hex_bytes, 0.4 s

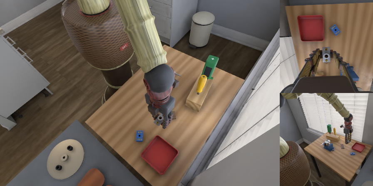R 7 624 275, 0 100 1, -76 -1 65, 49. Camera 737, -11 83 54, 99 13 0

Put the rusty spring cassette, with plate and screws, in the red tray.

B1C5E895A800800800B34
